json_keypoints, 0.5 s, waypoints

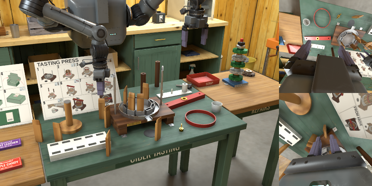R 364 -99 936, 0 0 -100, -90 44 0, 30. L 517 315 1175, 0 0 -100, 0 -100 0, 94. Base. Camera 1594 -433 1518, -83 36 -42, 40 92 1
{"right": {"points": [364.1, -98.5, 1056.4, 386.5, -110.0, 936.5, 341.6, -88.1, 936.4]}, "left": {"points": [517.4, 315.1, 1294.9, 517.5, 257.9, 1175.0, 517.4, 371.9, 1174.8]}, "base": [0.0, 0.0, 0.000]}

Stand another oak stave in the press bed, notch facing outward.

{"right": {"points": [362.7, -98.8, 1010.4, 385.1, -110.3, 890.4, 340.2, -88.5, 890.4]}, "left": {"points": [517.4, 315.2, 1295.0, 517.5, 258.0, 1175.1, 517.4, 372.0, 1174.9]}}
